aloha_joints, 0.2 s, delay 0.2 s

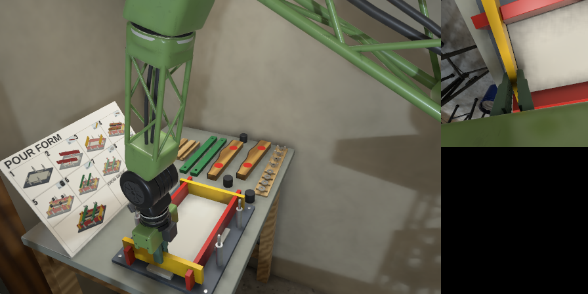R joints -19 58 108 0 13 -6, 782 255 48, 1 0 -100, 44 -90 0, 11. Torso joints 862. Base. Camera 308 463 663, 66 -55 -51, -65 -76 0
[-0.340, 1.016, 1.889, -0.007, 0.232, -0.107, 0.11, 0.862, 0.000, 0.000, 0.000]

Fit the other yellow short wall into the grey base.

[-0.340, 1.032, 1.884, -0.004, 0.222, -0.109, 0.00, 0.862, 0.000, 0.000, 0.000]
